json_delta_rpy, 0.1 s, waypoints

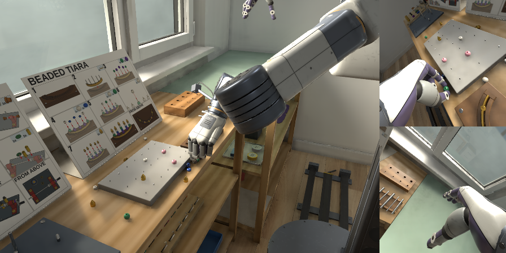R 431 -281 356, 0 0 -100, 100 0 0, 96, tips 15 -12 123, 21 106 124, 4 106 125, -13 107 122, -28 104 102. L 426 305 15, 10 -2 -99, -17 -98 0, 2, tips 15 -34 124, 16 -58 126, 6 -43 69, -10 -41 61, -21 -40 55. Base. Camera 113 969 475, 41 -80 -44, -89 -45 -1

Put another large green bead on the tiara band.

{"right": {"position": {"x": 0.6, "y": 1.0, "z": 0.1}}, "left": {"position": {"x": 2.9, "y": -4.0, "z": 20.5}, "rotation": {"roll": 0.1, "pitch": -0.2, "yaw": 0.1}, "grip": 0.00, "thumb": {"thumb_x": 0.8, "thumb_y": -2.8, "thumb_z": -0.5}, "index": {"index_x": 0.5, "index_y": 3.8, "index_z": -1.0}, "middle": {"middle_x": -0.1, "middle_y": 0.1, "middle_z": 0.4}, "ring": {"ring_x": -0.2, "ring_y": 0.4, "ring_z": 0.2}, "little": {"little_x": -0.3, "little_y": 1.1, "little_z": 1.3}}, "base": {"forward": 0.0, "left": -0.6, "turn_left": 0.0}}
